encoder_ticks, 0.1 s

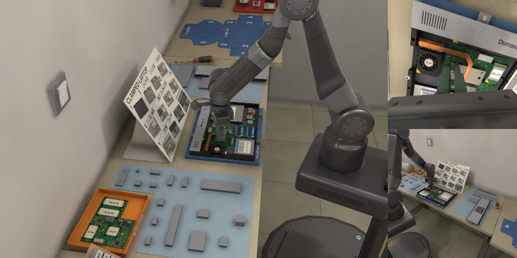R joints -24 36 103 0 41 165, 461 110 845, 0 0 -100, 64 -77 0, 7. Torso joints 416. Base. Camera -28 1139 1744, 40 -69 -60, -87 -48 -2
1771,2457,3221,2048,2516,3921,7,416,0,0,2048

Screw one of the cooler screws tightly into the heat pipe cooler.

1771,2458,3221,2049,2514,3948,0,416,0,0,2048
